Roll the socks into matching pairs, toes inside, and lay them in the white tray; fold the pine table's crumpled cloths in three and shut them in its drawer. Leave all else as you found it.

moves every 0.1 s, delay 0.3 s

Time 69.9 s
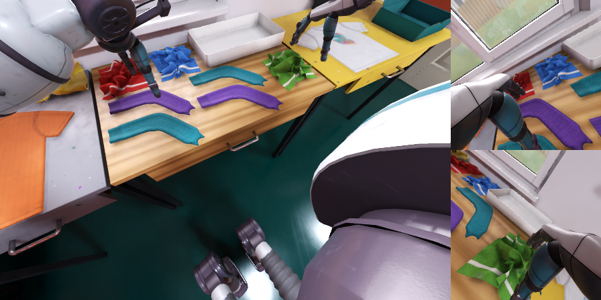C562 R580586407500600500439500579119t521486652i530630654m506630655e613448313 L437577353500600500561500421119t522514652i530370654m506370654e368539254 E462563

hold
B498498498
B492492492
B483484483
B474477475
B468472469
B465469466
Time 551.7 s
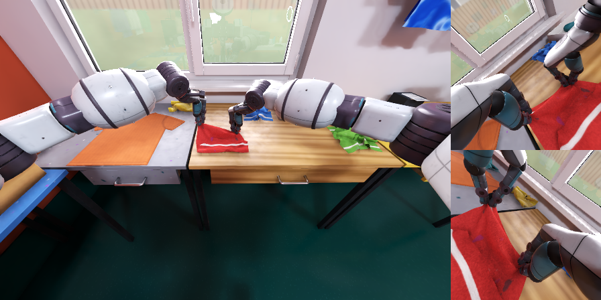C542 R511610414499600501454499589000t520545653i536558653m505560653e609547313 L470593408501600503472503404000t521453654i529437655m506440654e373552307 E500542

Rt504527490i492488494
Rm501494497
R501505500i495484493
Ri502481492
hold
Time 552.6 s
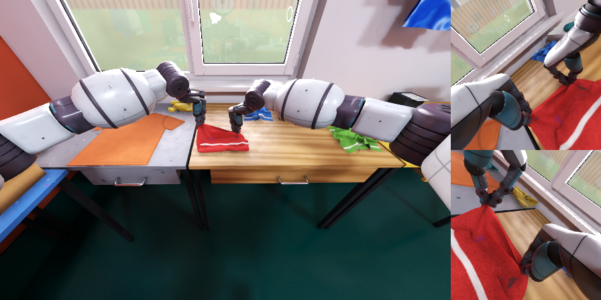C542 R511610414499600501454499589000t516547653i527562655m505563654e609547313 L470593408501600503472503404000t521453654i529437655m506440654e373552307 E500542

hold
hold
R501505500
hold
R501506500
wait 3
R501502500
R501498500
R501492499500501500500
R500486498501503500500
R500482497501504500500
R501481496500505500500
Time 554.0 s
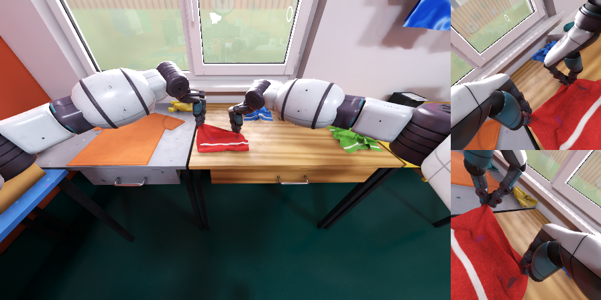C542 R511609413500600501454499589000t516547653i527562655m505563654e609547312 L470593408501600503472503404000t521453654i529437655m506440654e373552307 E500542

R502481494500507500500
R503482492501508500500e505488498
R503483491501509500500
R504485491501509500500
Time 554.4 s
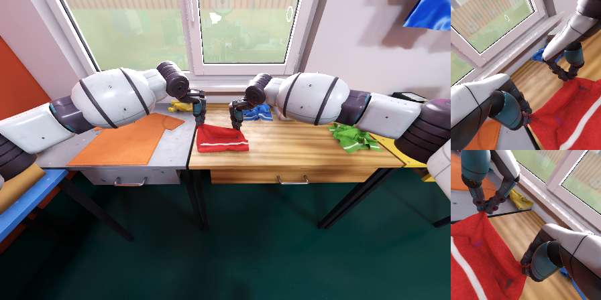C542 R511602412499600502460498592000t516547653i527562655m505563654e611544312 L470593408501600503472503404000t521453654i529437655m506440654e373552307 E500542

R503490492500508500500
R502493494500506500500
R501496497
hold
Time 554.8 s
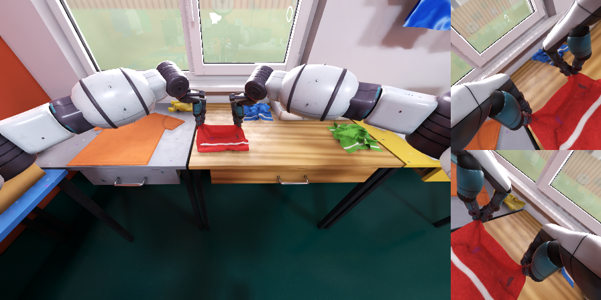C542 R513596408500600503472497596000t516547653i527562655m505563654e613540311 L470593408501600503472503404000t521453654i529437655m506440654e373552307 E500542

hold
hold
hold
hold
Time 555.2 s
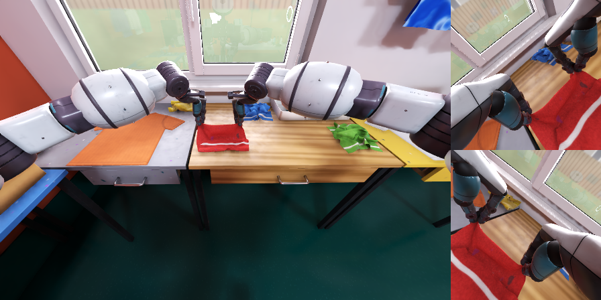C542 R513594407500600503476497597000t516547653i527562655m505563654e614539310 L470593408501600503472503404000t521453654i529437655m506440654e373552307 E500542

hold
R501495497 L501496498
R503490495500501501500 L502490495501500500500
R505483492501501501500 L503483491
R506479489502501500500e511489493 L504480489501500500500
R506475487502501500500e512486492 L505476487501500499500
R506474485501501500500e511486492 L505474485502500499500
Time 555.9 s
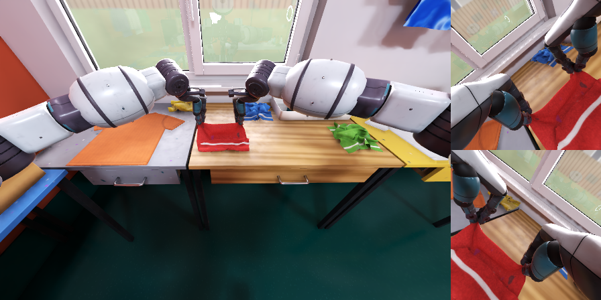C542 R514590405499600504477496597000t516547653i527562655m505563654e616538309 L471589406501600504472504404000t521453654i529437655m506440654e372551307 E500542

R507472485501501500500e512487491 L505472484
R506472484501501500500e510488492 L505472484502500500500
R506473484501501501500e511488491 L504473485502500500500
R504473485502501501500 L503473485502500499500
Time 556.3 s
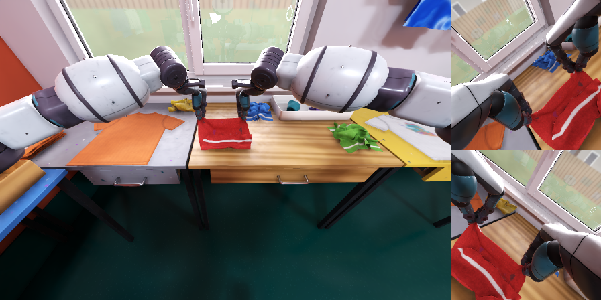C542 R517579399499600507478493597000t516547653i527562655m505563654e621532305 L473578400502600506472507404000t521453654i529437655m506440654e370547306 E500542

R503473484 L502474484501500499500
R502472484501500500500 L501473483501500499500e494487496
R501471484502500500500 L501471483502500500500e494485496
R500469483 L500469484502500500500e495485496
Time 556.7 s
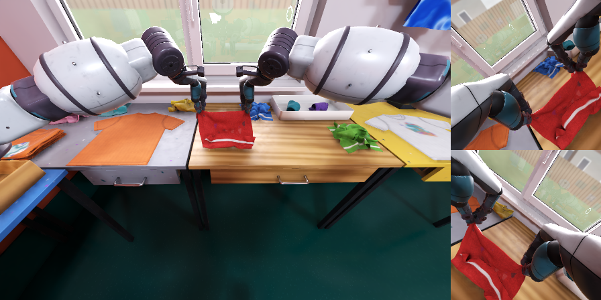C542 R518569394498600509480490597000t516547653i527562655m505563654e624529303 L474569394502600509472510404000t521453654i529437655m506440654e368544305 E500542

R500468483502500501500 L500468484502500499500e497486497
R501467484502500501500 L500467484502500499500e497486497
R501469484502500500500 L500469483502500499500e496487496
R500469483502500500500 L500469483502500499500e495486495
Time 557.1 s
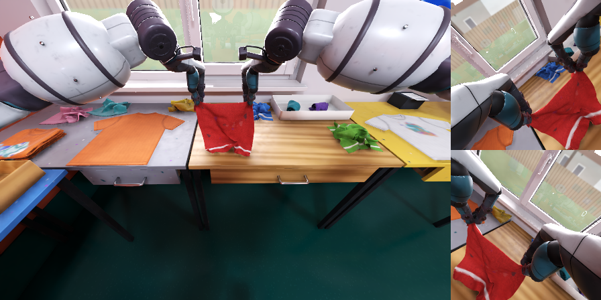C542 R519555386497599513480487597000t516547653i527562655m505563654e628522299 L474554386503599513472513405000t521453654i529437655m506440654e366537302 E500542

R500474481502500500500 L499474482
R500478480 L500477480501500500500
R500483479 L500484479
R500489478500500500500e505492493 L500489477
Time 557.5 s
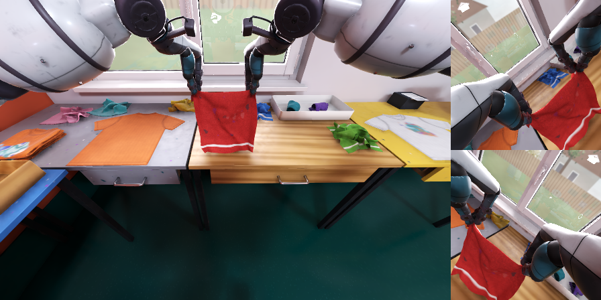C542 R519543379497599516480484597000t516547653i527562655m505563654e630517296 L474542379505599516472517405000t521453654i529437655m506440654e364532301 E500542

R500493474e507492491 L500492474
R500495471e508495491 L501494471
R500496471e507496492 L501496471500500500500
R500497473e508497492 L501498473
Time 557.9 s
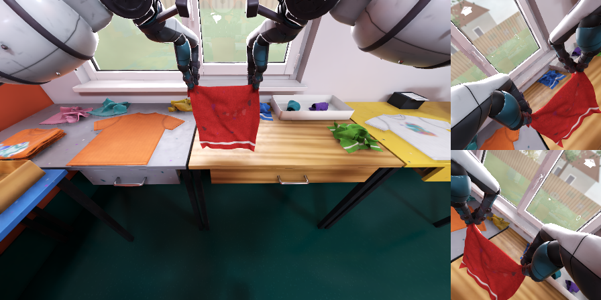C542 R519537369497599517480483596000t516547653i527562655m505563654e632514292 L474536369505598517473517405000t521453654i529437655m506440654e361529298 E500542

R500498478e505497494 L501499478
R500500484e504499496 L500500484
R500500492e502499498 L499499492
Re501499499
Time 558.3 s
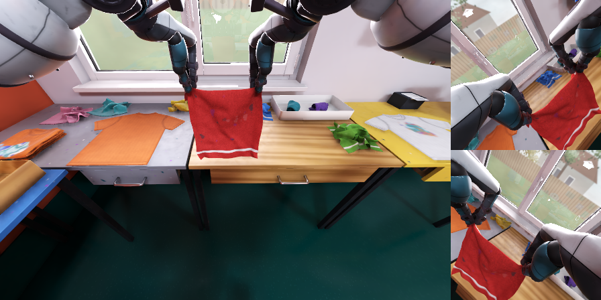C542 R519536358497598517480483596000t516547653i527562655m505563654e635513289 L474535358505598517473518406000t521453654i529437655m506440654e359528296 E500542

L500500500
hold
hold
R500500499
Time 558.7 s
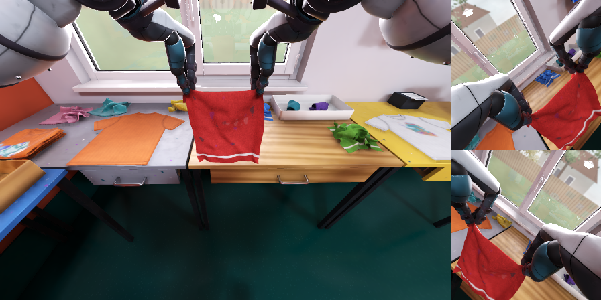C542 R519536355497599517480483596000t516547653i527562655m505563654e635512289 L474535356505598517473517405000t521453654i529437655m506440654e358527295 E500542

hold
hold
hold
hold
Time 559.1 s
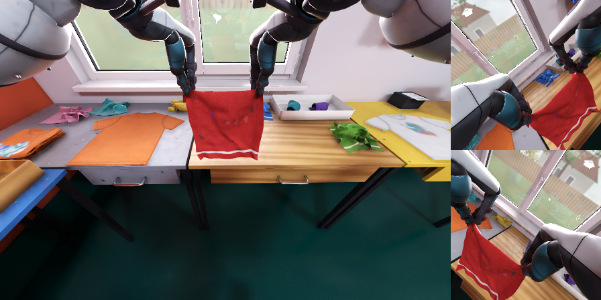C542 R519536355497599517480483596000t516547653i527562655m505563654e635512289 L474535356505598517473517405000t521453654i529437655m506440654e358527295 E500542

hold
hold
R500503497 L500503497
R500507493 L500507493
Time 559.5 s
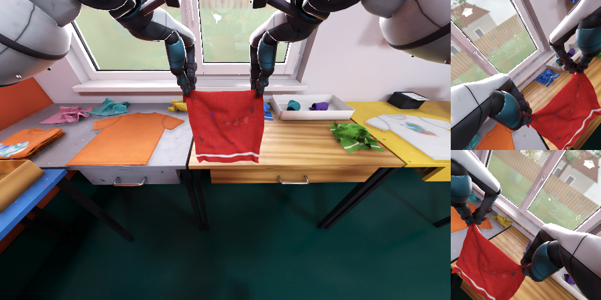C542 R519536355497599517480483597000t516547653i527562655m505563654e635512289 L474535356505598517473517405000t521453654i529437655m506440654e358527295 E500542

R500512489 L500512489
R500515488 L500515488e493503493
R500519489 L500519489
R500522492 L500522492
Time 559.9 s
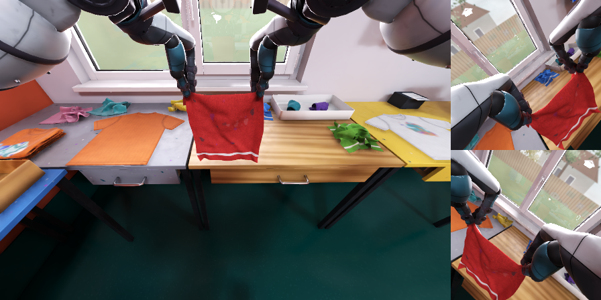C542 R519538353497599517480483596000t516547653i527562655m505563654e636513288 L473537353505598517473517405000t521453654i529437655m506440654e357528294 E500542

R501526497 L499527496
R500527500 L500527500
R500525502e504511499 L500524503
R500521504e501507500 L500520505
